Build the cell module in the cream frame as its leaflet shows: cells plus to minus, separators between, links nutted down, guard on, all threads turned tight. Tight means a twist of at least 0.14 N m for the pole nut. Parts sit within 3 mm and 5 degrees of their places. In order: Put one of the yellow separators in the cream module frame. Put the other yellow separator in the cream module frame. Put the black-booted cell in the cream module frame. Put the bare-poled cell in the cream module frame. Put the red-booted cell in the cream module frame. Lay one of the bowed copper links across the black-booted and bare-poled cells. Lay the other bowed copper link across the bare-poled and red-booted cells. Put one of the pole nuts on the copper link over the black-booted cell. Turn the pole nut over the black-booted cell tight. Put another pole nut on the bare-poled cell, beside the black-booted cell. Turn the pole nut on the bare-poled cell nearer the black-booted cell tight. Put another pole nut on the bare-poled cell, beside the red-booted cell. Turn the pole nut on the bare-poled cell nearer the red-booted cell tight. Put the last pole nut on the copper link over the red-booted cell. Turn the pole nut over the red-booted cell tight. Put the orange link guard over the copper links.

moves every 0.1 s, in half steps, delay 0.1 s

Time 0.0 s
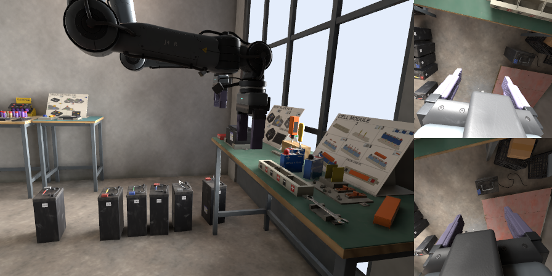C511 R528533411500600500520500402094e442471384 L515516527500600500520500402094e427470507

hold
B500500502
B500501507
B499501514
B499502522
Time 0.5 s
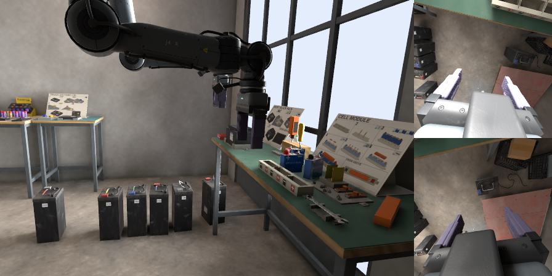C511 R529533414500600500522500402094e443471385 L513516529500600500522500402094e425470508

B499502529
B499503536
B499504542
B498504548
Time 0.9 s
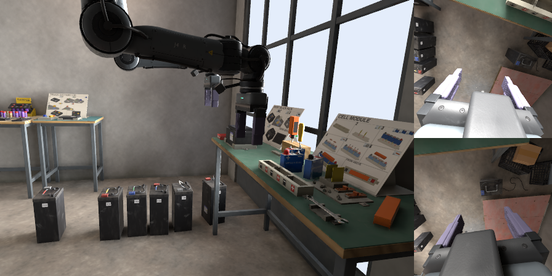C511 R530533427500600500532500405094e448471389 L502516540500600500532500405094e417470509

B498504554
B498505559
B498506564
B497506568
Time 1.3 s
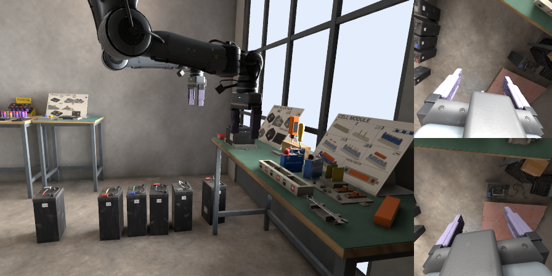C511 R529533450500600500549500413094e456471398 L481516556500600500549500413094e403470510

B497506572
B497506575
B497506577
B497506580
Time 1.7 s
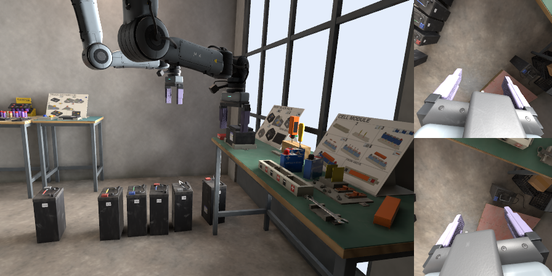C511 R522533478500600500568500426094e463471410 L451516570500600500568500426094e386470508

B497507581
B497507582
B497507581
B497507581
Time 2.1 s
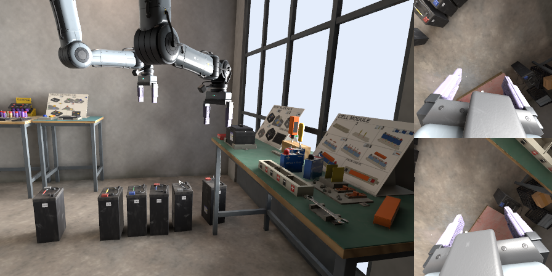C511 R507533507500600500584500446094e467471426 L415516577500600500584500446094e368470500

B497507580
B497506578
B497506575
B497506572
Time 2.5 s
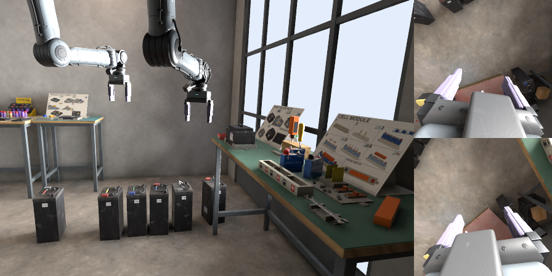C511 R487533529500600500595500468094e467471441 L380516575500600500595500468094e353470489

B497506568
B498505564
B498505560
B498504555
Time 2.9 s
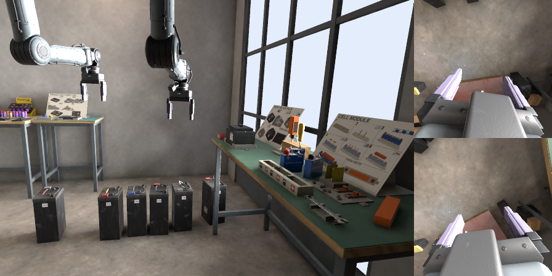C511 R466533544500600500599500488094e465471453 L352516567500600500599500488094e343470478

B498504549
B499504542
B499503536
B499502530
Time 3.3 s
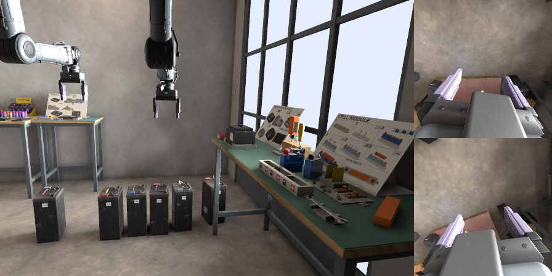C511 R450533551500600500600500501094e461471461 L334516559500600500600500501094e337470469

B499502523
B499502516
B500501508
B503499502
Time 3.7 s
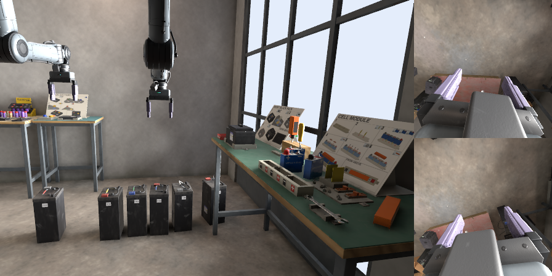C511 R444533553500600500600500507094e460471464 L328516555500600500600500506094e336470465

B513497500
B528494500
B542491500
B550489500
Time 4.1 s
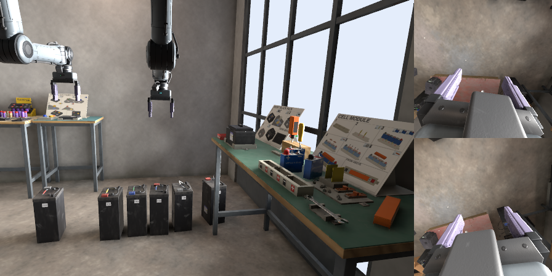C511 R446533564500600500600500506094e462471475 L330516566500600500600500506094e337470476

B553488500
B551488499
B543490499
B531493500
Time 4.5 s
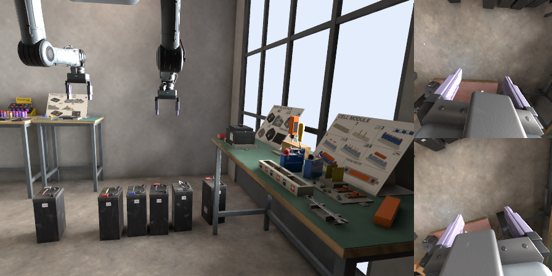C511 R450532587500600500600500506094e465471498 L334516590500600500600500506094e341470499

B517497500
hold
hold
hold
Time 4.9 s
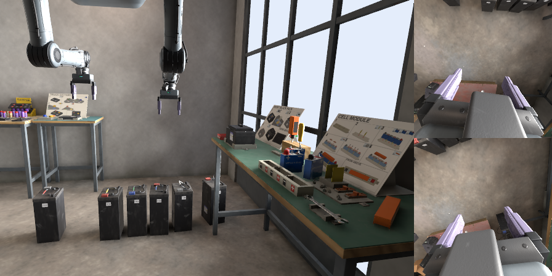C511 R450533591500600500600500506094e466471502 L334516593500600500600500506094e341470503

hold
hold
hold
E499500
E487496
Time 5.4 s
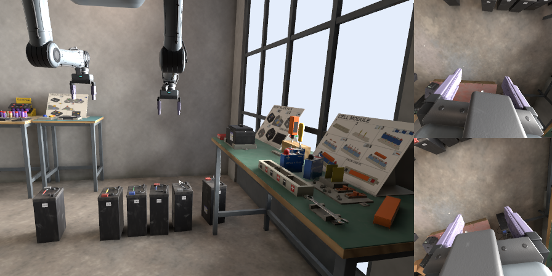C511 R450533591500600500600500506094e466471502 L334516593500600500600500506094e341470503

E464489
E434479
E405470
E379462
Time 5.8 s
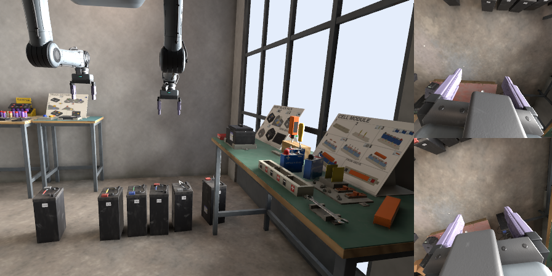C511 R450533591500600500600500506094e466471502 L334516593500600500600500506094e341470503

E359456
E346452
E340450
E343451
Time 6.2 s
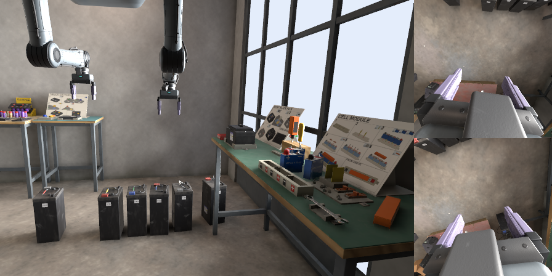C511 R450533591500600500600500506094e466471502 L334516593500600500600500506094e341470503

E354455
E373461
E397468
E427477
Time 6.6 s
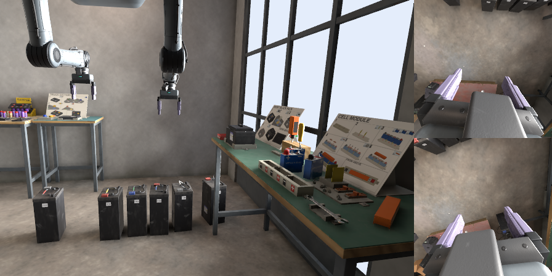C511 R450533591500600500600500506094e466471502 L334516593500600500600500506094e341470503

E458487
hold
hold
hold
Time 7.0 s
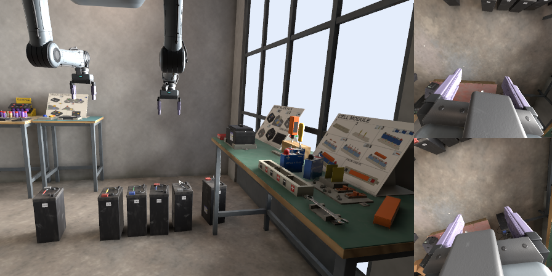C511 R450533591500600500600500506094e466471502 L334516593500600500600500506094e341470503

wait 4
R502500502
R503500509504498499500
R505500519509498495500
R508502527513498494500
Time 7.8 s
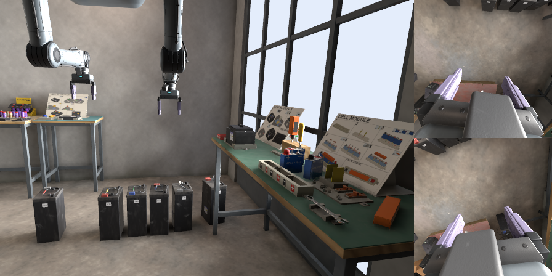C511 R451533592501600502600499507094e467471503 L334516593500600500600500506094e341470503

R511502536515496494500
R512500540519494493500
R515498549524492491500
R516500553526490490500e550494520
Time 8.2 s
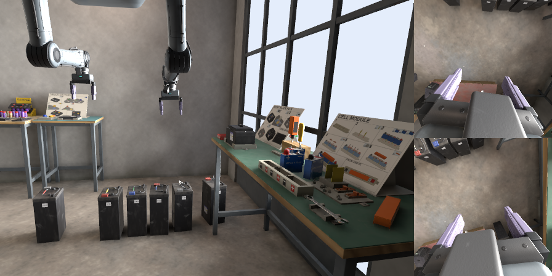C511 R453533601506599516599492510094e474470505 L334516593500600500600500506094e341470503

R516500557528490490500e557490523
R518498557529488492500e558486521
R520498556531484495500e562484521
R523502552531482495500e568480520
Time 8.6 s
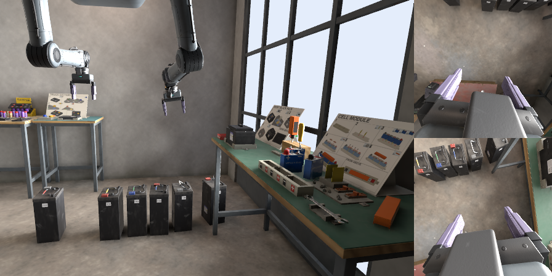C511 R457533613511592537597482516094e487467511 L334516593500600500600500506094e341470503

R523504548531480497500e571474523
R526506540529478498500e575466523
R534508531526476500500e578460522
R544514519522474503500e580454518
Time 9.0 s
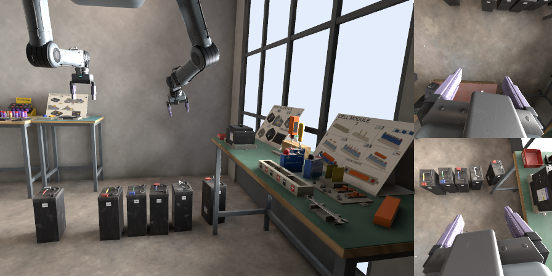C511 R463534623506581558593475526094e503460516 L334516593500600500600500506094e341470503

R556518504518472505500e582448516
R570520490511472506500e583440514
R585522474505472507500e581432512
R601522460499474508500e578426508
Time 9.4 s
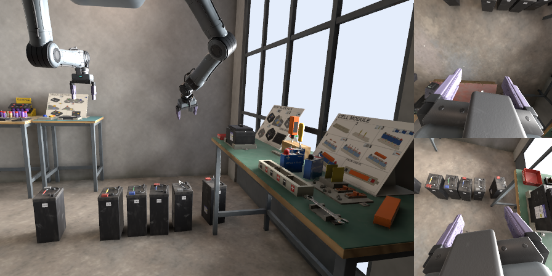C511 R476538623490574567587474542094e521447520 L334516593500600500600500506094e341470503

R618518443492478511500e574420503
R634512427486482512500e571414498
R653502412480486511500e566412492
R665490397476492511500e559408485
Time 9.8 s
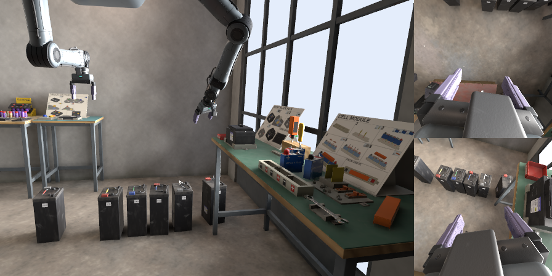C511 R504541610475577559581484556094e537429519 L334516593500600500600500506094e341470503

R675474383470500512500e552406477
R683460370466512513500e547406473
R694444355459526514500e539406469
R702426342454542513500e532408464
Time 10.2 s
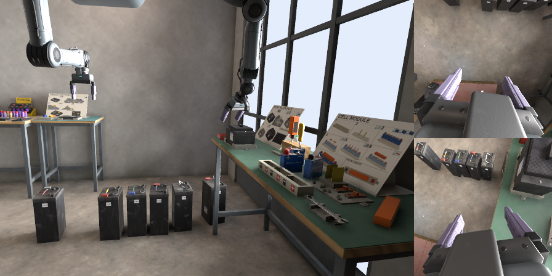C511 R543534582469586540584505553094e547407513 L334516593500600500600500506094e341470503

R700412338452560511500e524412461
R681408343454572507500
R657406358459576504500
R633408370465576501500
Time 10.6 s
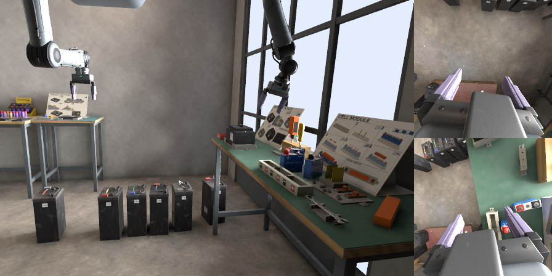C511 R586514547477595522597523503094e551390504 L334516593500600500600500506094e341470503

R615410382470574498500
R599414391474572496500
R584416401479568495500
R570420407482564495500
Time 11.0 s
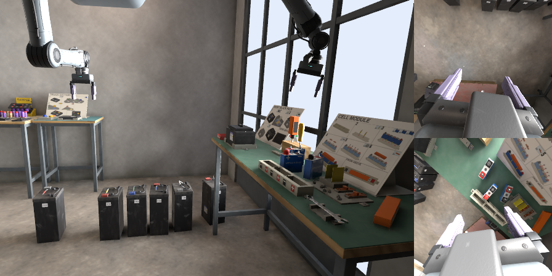C511 R610494521488599511582516445094e551380498 L334516593500600500600500506094e341470503

R559424416484560496500
R548430424487554494500
R541438431491548495500
R533444440493544495500
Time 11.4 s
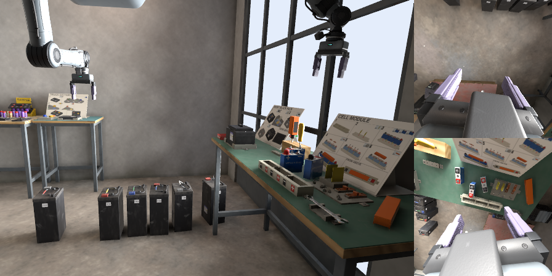C511 R623477503495600504550506414094e551374493 L334516593500600500600500506094e341470503

R525452451493538495500
R520460459495530495500
R513470468496522497500
R509478477498516498500e498488498
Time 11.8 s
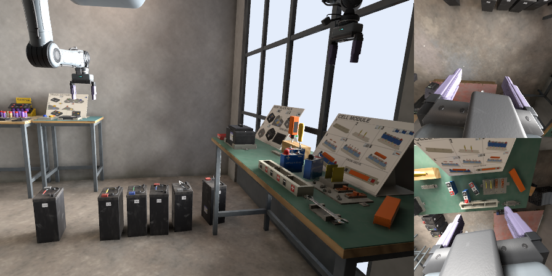C511 R628467492499600501525501403094e550371491 L334516593500600500600500506094e341470503

R506488489
R501496496500502500500
hold
hold
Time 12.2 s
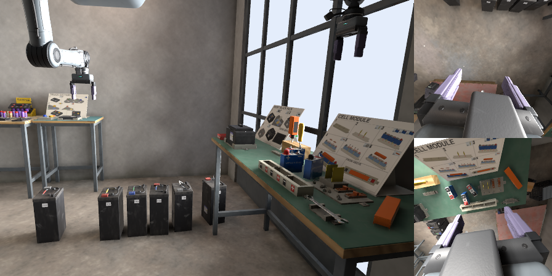C511 R629465490500600500520500402094e550370491 L334516593500600500600500506094e341470503

hold
R500502500 L500502500
R500508500e500508500 L500510500e500508500
R500516500e500518500 L500518500e500518500
R500524500e500524502 L500522500e500526500
R500530500e500528502 L500526500e500530500
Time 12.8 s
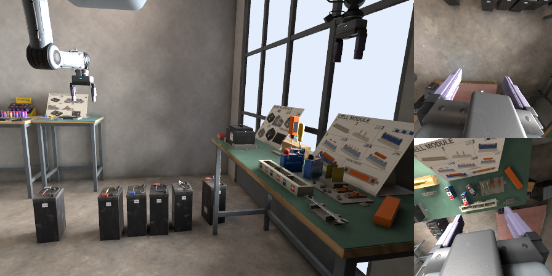C511 R629469490500600500520500402094e550373491 L334520593500600500600500506094e341473503

R500534500e500536500 L500534500e500536500
R500540500e500542500 L500542500e500540500
R500548500e500546500 L500548500e500542500
R500554500e502548500 L500552500e500542498
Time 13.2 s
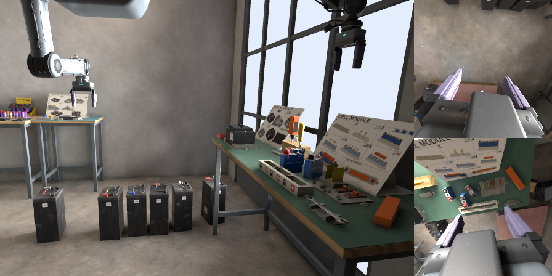C511 R629478490500600500520500402094e550383491 L334529593500600500600500506094e341482503

R500548500e502546500 L500548500e500540498
R500540500e500540500 L500540500e500538500
R500538500e500538500 L500538500e500538500
R500536500e500536500 L500536500e500540500
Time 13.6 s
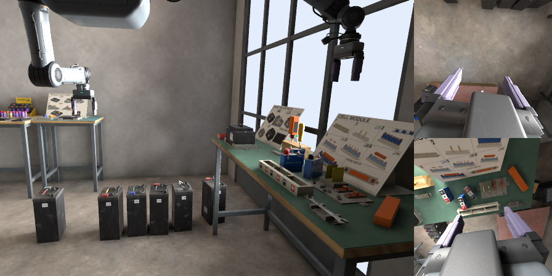C511 R629488490500600500520500402094e550392491 L334539593500600500600500506094e341491503

R500538500e500538500 L500538500e500540500
R500540500e500540500 L500540500e500540500
R500540500e500540500 L500538500e500540500
R500540500e500540500 L500540500e500540500
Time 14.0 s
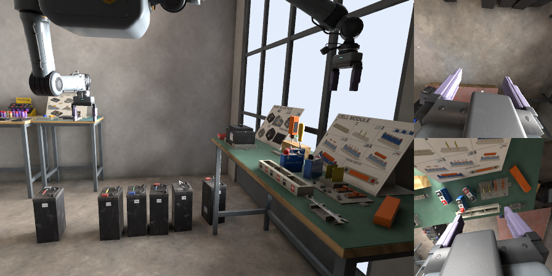C511 R629497490500600500520500402094e550401491 L334548593500600500600500506094e342500503

R500538500e500540500 L500540500e500540500
R500540500e500540500 L500540500e500540500
R500540500e500540500 L500540500e500540500
R500540500e500540500 L500538500e500540500
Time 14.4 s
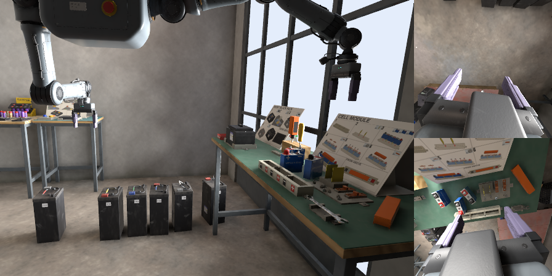C511 R629506490500600500520500402094e550410491 L334557593500600500600500506094e342509503

R500538500e500538500 L500538500e500540500
R500540500e500540500 L500542500e500540500
R500540500e500540500 L500542500e500540500
R500540500e500540500 L500538500e500540500
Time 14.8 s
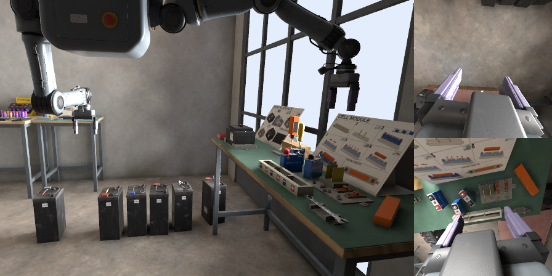C511 R629515490500600500520500402094e550419491 L334566593500600500600500506094e342518503

R500538500e500538500 L500536500e500540500
R500540500e500540500 L500540500e500540500
R500540500e500540500 L500540500e500540500
R500542500e500540500 L500540500e500540500
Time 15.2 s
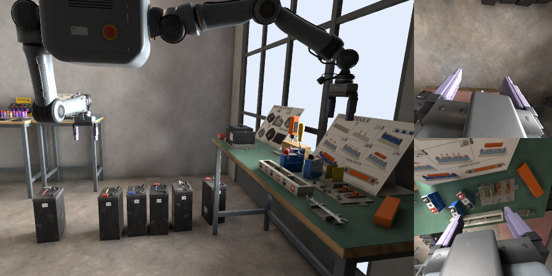C511 R629524490500600500520500402094e550428491 L334575593500600500600500506094e342527503

R500538500e500538500 L500538500e500540500
R500538500e500540500 L500540500e500540500
R500540500e500540500 L500540500e500540500
R500542500e500540500 L500540500e500540500
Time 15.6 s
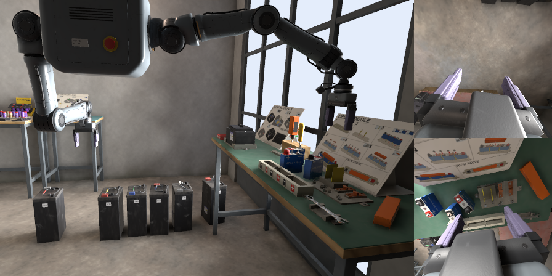C511 R629532490500600500520500402094e550437491 L334584593500600500600500506094e342536503

R500540500e500540500 L500538500e500540500
R500540500e500540500 L500540500e500540500
R500540500e500540500 L500542500e500540500
R500538500e500540500 L500540500e500540500
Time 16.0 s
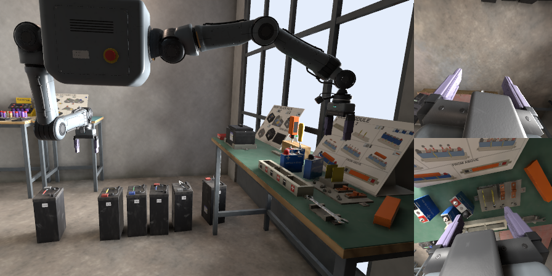C511 R629542490500600500520500402094e550446491 L334593593500600500600500506094e342545503

R500538500e500540500 L500540500e500540500
R500540500e500540500 L500540500e500540500
R500542500e500540500 L500540500e500540500
R500538500e500538500 L500536500e500540500
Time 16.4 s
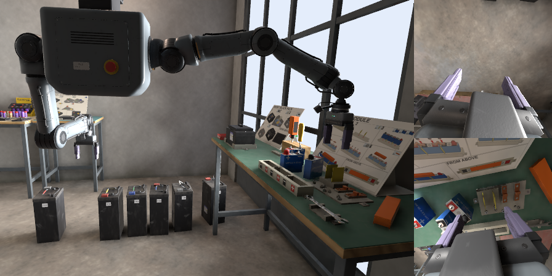C511 R629550490500600500520500402094e550455491 L334602593500600500600500506094e342554503

R500532500e498534500 L500530500e500540500
R500524500e498528500 L500524500e500536502
R500516500e500520500 L500518500e500524502
R500510500 L500512500e500510500
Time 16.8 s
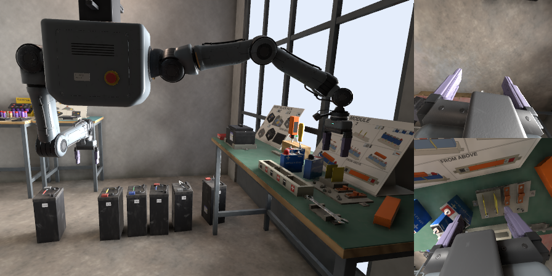C511 R629556490500600500520500402094e550461491 L334607593500600500600500506094e342561503

Le500502500
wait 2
R500500500500500500460
R500500500500500500460
R500500500500500500460
hold
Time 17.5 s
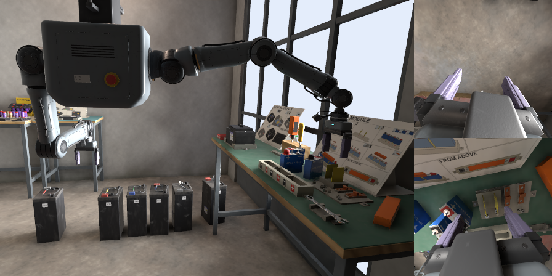C511 R629557490500600500520500402094e550461491 L334608593500600500600500506094e341561503

R500502500500500500460
R500502500500500500460
R500500500500500500460
R500500500500500500471
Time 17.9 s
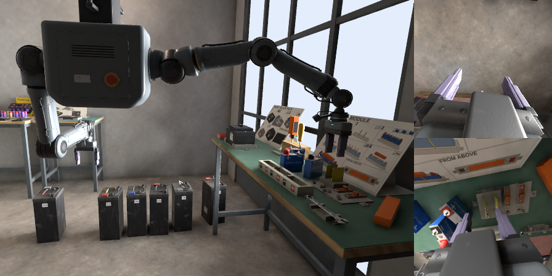C511 R629557490500600500520500402042e550461491 L334608593500600500600500506094e341561503

hold
hold
R500506498
R497528495
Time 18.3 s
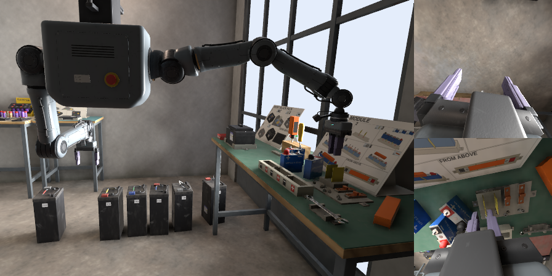C511 R629557490500600500520500402020e550462491 L334608593500600500600500506094e341561503

R491550495
R492562497
R496558499
R500540502
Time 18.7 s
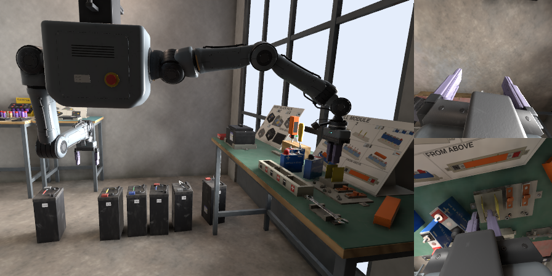C511 R628568489500600500520500402020e551469490 L334608593500600500600500506094e341561503

R502522500
hold
hold
R500500498498502500500
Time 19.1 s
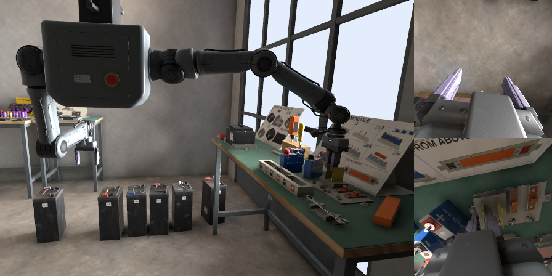C511 R628572489500600500520500402020e551471491 L334608593500600500600500506094e342561503

R500500498498502500480
R500500500500500500500
hold
hold
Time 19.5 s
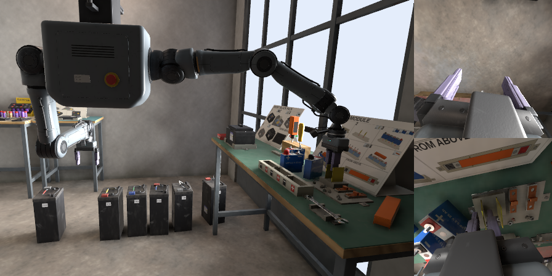C511 R628572489500600500519500402009e551471491 L334608593500600500600500506094e341561503

hold
hold
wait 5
R498500498
hold
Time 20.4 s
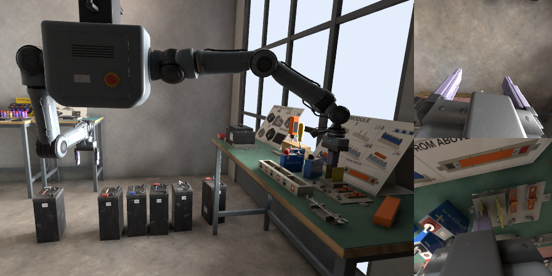C511 R628572489500600500519500402001e551471491 L334608593500600500600500506094e341561503

hold
R500498498
R500478498
R500454498 L500500500
R498428500
